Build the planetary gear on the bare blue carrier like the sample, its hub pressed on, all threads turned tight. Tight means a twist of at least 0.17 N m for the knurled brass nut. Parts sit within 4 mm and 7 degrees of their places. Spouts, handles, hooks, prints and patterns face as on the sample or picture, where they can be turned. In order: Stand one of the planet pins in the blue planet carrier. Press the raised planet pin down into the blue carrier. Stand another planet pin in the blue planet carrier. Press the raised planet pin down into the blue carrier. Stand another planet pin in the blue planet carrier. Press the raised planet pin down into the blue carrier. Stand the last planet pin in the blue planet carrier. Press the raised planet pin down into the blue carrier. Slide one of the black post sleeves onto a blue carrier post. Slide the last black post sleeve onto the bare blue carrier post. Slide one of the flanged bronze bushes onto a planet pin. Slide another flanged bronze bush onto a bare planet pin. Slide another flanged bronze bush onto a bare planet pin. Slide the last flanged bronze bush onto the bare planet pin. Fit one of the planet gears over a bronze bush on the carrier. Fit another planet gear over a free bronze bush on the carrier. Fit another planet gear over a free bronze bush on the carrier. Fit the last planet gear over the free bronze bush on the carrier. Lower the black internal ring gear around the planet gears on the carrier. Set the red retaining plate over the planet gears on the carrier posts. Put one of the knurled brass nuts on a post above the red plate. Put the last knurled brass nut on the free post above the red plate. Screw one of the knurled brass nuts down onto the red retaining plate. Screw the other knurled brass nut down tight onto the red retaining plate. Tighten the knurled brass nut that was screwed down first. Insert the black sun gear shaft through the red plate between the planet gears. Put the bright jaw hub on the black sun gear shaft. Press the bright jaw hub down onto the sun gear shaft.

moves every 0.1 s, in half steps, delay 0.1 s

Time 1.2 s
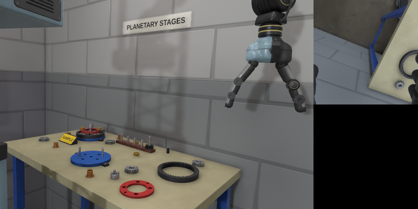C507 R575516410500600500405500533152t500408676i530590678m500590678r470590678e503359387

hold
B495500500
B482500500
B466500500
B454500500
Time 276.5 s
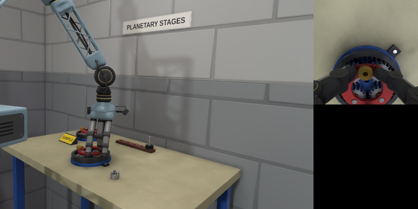C507 R448573484500600500518500402031t500471676i530607670m500526678r470609669e388408454

R501500501501398501500i500514490r500514490
R501500501500396500500t500501500i500512491r500508493
R500500500500392500500i500509493r500505496
R500498500500392500500
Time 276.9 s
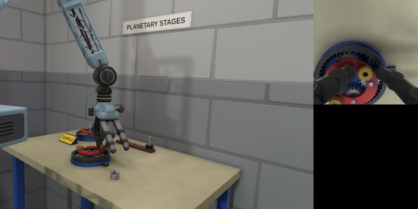C507 R448573484500600500582500442031t500472676i530623659m500526678r470623658e399404449

R501498499501392501500
R500500500500392500500
R500500500500394500500
R499500501500394500500
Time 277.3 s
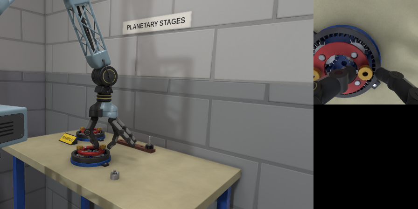C507 R448573484500600500598500518031t500472676i530624657m500526678r470625657e409401444

R500500500500394500500
R500500500500392500500
R500498500499392501500
R500498500499392501500
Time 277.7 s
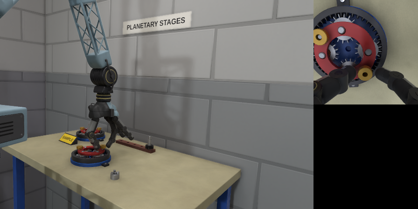C507 R448573484501600499556500583031t500472676i530624657m500526678r470625657e419400439

R500500500500394500500
R500500500501394501500
R499500499500394500500
R501500499500392500500
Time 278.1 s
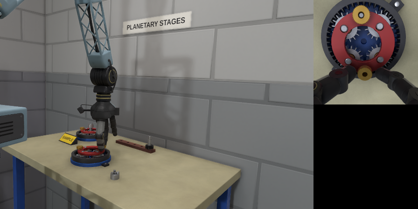C507 R448573484501600500480500598031t500472676i530624657m500526678r470625657e428400434

R499500499500394500500t500502501m500497500e539504480
R500500500500400500500t500504501m500494500
R499500499500414500500t500505500
R500500500500440500500t500506500m500494500
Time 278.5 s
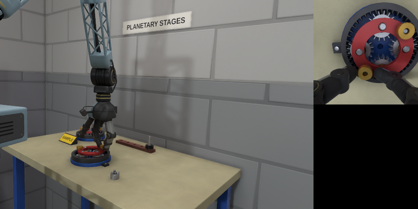C507 R448573484501600500424500565025t500474676i530624657m500523678r470625657e434401431

R500500500500470500500t500506500m500494500
R500500500500502500500t500502499m500497499
R500500500500534500500t500505498i500497503m500492497r500498502
R500500500500566500500t500509496i500493506m500486494r500494505
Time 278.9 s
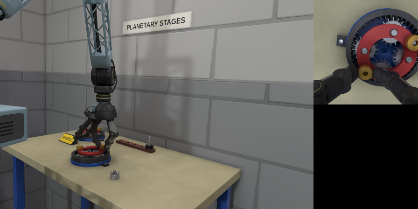C507 R448573483501600500418501557020t500477676i530624658m500520679r470624658e436401430

R499500501500590500500t500510496m500484493r500491508
R500500500501602501500t500510496i500492506m500484494r500492507
R500500500501606501500i500492506r500492506
R500498500499608501500i500492506r500492506
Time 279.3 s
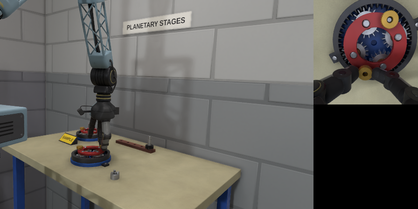C507 R448573484500600500466500594019t500478676i530616664m500519678r470616664e431400433

R500498500499608501500t500510497i500492505
R500500500500608500500i500492505
R500498500500608500500i500493504r500499500
R500498500500608500500i500493504
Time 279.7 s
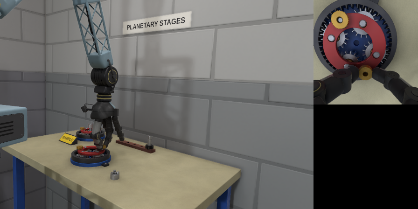C507 R448573484500600500552500585019t500478676i530605672m500519678r470608670e420400439

R500500500500606500500
R500500500499606499500i500495502r500495503
R500500500499608499500r500493504
R500500500500608500500i500497501
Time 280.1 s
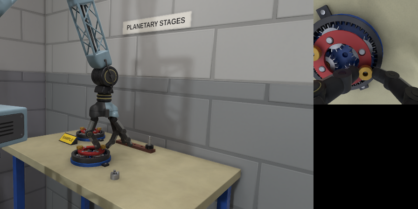C507 R448573484500600500597500522019t500478676i530598675m500519678r470604672e410401444

R501498499500608500500i500496502
R500498500500606500500r500497501
R500500500500606500500
R499500499500608500500i500499500r500497501
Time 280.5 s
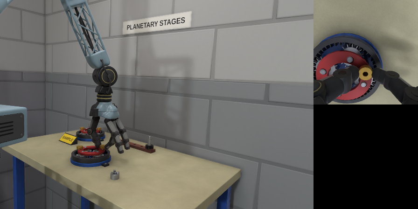C507 R448573484499600500584501446019t500478676i530595677m500519678r470599675e400404449

R500500500499608499500r500496501
R500498500499604499500
R499500499500602500500
R500500500500600500500
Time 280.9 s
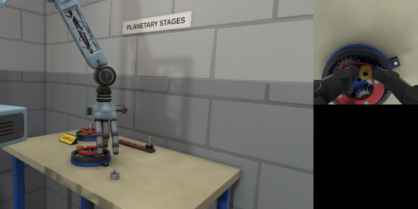C507 R448573484500600500523500403019t500478676i530594676m500519678r470595676e389408454

R500500500500598500500
R499498499499598499500
R500498500499592499500
R499500501500570500500
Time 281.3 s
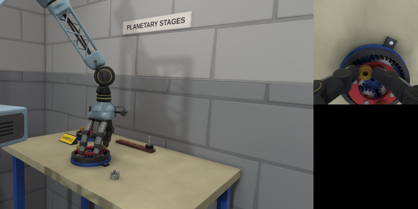C507 R448572484500600500453500412019t500478676i530594676m500519678r470595676e379413459

R500500500500544500500
R500498500500520500500
hold
hold
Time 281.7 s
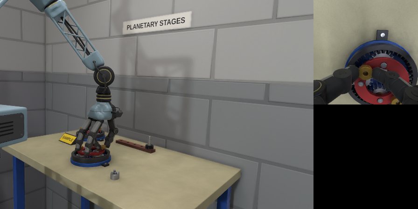C507 R447572484500600500436500423019t500478676i530594676m500519678r470595676e376415460

R500498500500486500500t500508497m500488496
R500498500500468500500t500503499m500496499
R501498499500440500500t500499500m500501500e525484488
R501500499501418501500
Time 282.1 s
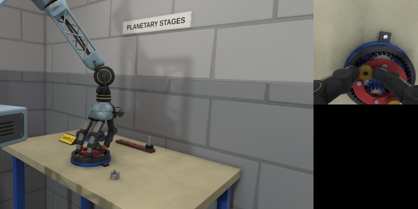C507 R448572484500600500456500410021t500477676i530594676m500521679r470595676e379413459

R500500500501406501500t500499500
R501500499500402500500t500499500m500501500
R500498500500400500500t500497500i500502499m500503500r500502499
R500498500500398500500t500494499i500511494m500506499r500511495
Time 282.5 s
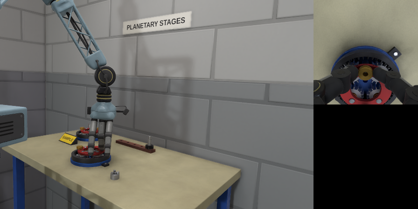C507 R448573484500600500525500403024t500475676i530595676m500522679r470595676e389408454

R501500499500396500500t500496499i500520489m500504499r500516491
R500500500500394500500t500498500i500520488r500520488
R500500500500392500500i500514491r500518488
R501498501500392500500i500511491r500513490
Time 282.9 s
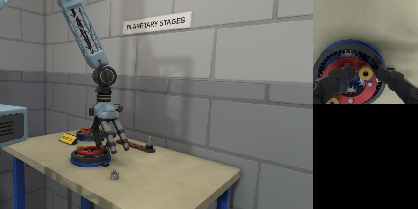C507 R448573484500600500586499449032t500471676i530616664m500526678r470616664e400404449

R500498500501392501500i500508493r500508494
R500500500500392503500i500506495
R500500500500394500500
R501500501500394500500
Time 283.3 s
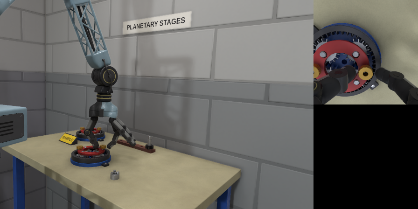C507 R448573484500600500597500526032t500471676i530624657m500526678r470625657e410401444

R499500499500392500500
R500500500500392500500
R500500500500394500500
R500500500500394500500r500501499
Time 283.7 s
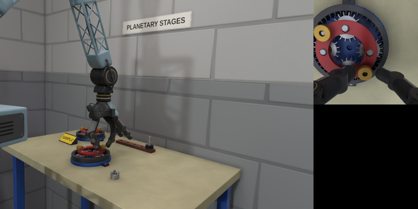C507 R448573484501600500549500587032t500471676i530624657m500526678r470624658e419400439

R500500500500392500500
R499500499500392500500
R499500499500394500500e541502479
R499500499500394500500t500501500r500501499
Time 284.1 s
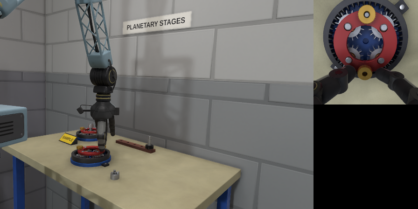C507 R447573484501600500472500596032t500471676i530624657m500526678r470624658e428400434

R500500500500396500500t500505500m500497500
R501500499500402500500m500496500
R501500499500424500500t500505500m500496500
R500500500500450500500t500505500m500496500
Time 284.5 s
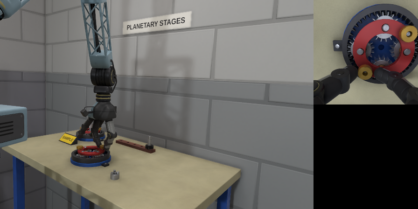C507 R448573483501600500417500556024t500476676i530624657m500523678r470623659e437401430

R499500501500484500500t500505500m500496500
R499500501500514500500t500500499m500496500
R499500501499548501500t500503499m500498499
R500500500499576501500t500507498i500497503m500493498r500499500
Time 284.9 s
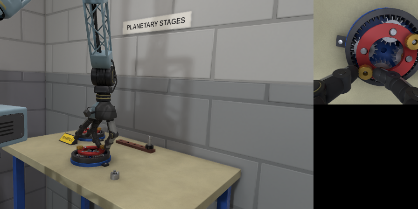C507 R448573484500600500421500561021t500476676i530624657m500520678r470623659e436401430

R500500500500596500500t500511497i500493506m500489496r500496504
R500500500500606500500t500511496i500493506m500487495r500492506
R499500501500608500500t500511496i500492506m500486495r500492506
R499498501500608500500i500492506r500492506
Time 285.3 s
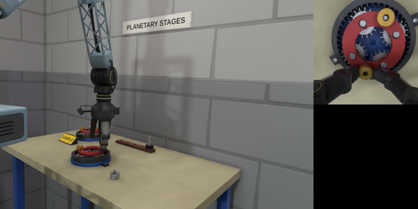C507 R448573483500600500483500598019t500478676i530617663m500520677r470615665e428400435

R500498500500608500500i500492506r500492505
R500498500500608500500i500492505r500493505
R501498501500608500500i500492505r500495503
R500498500500608500500i500492505r500495503
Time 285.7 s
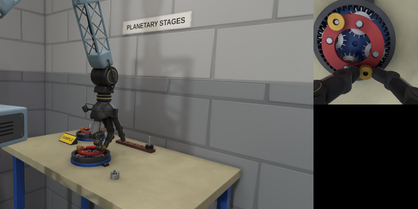C507 R448573483500600500550500587019t500478676i530608669m500520678r470607671e421400438

R500500500500608500500i500492505r500499501
R501500501500608500500i500493504r500498501
R500498500499608499500
R500498500499608499500r500500499
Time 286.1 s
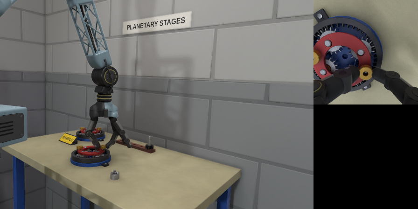C507 R448573484500600500599501515019t500478676i530599675m500520678r470603673e409401444

R500500500500606500500r500499500
R500500500500606500500i500499500r500497501
R500498500500608500500r500494503
R500498500499608499500
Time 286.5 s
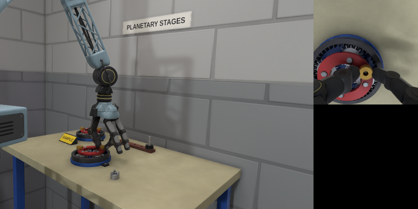C507 R448573484499600500580501440019t500478676i530597675m500520678r470600674e399404449

R500498500499606499500i500497501r500495502
R500500500499604499500
R501500499500602500500
R501498499500600500500e447524525
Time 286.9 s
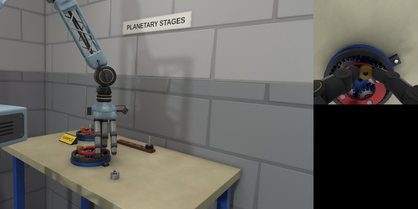C507 R448573484499600500515500401019t500478676i530595676m500520678r470595676e388408455

R500498497499598499500
R499500499499596499500
R499500499500584500500
R499498499500558500500
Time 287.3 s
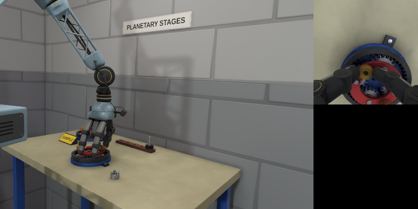C507 R448573484499600501449500414019t500478676i530595676m500520678r470595676e378414460

R499498499499532499500
R499498499500514500500
hold
hold
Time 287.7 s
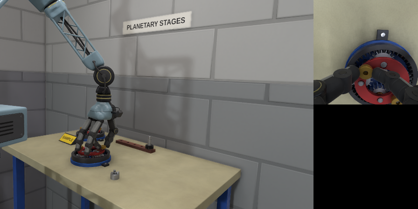C507 R448572484500600501436500423019t500478676i530595676m500520678r470595676e376415460

hold
R499498499500486500500t500506498m500492497
R501500499500468500500t500501500m500499500
R501498499500440500500t500499500m500501500
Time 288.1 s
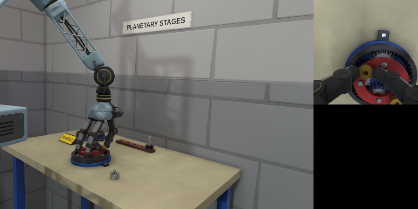C507 R448573484500600501445500417020t500477676i530595676m500520678r470595676e378414460

R500498500500418500500
R501500499500406500500t500499500m500501500
R501500499500402500500
R500500500500400500500t500496500m500504500
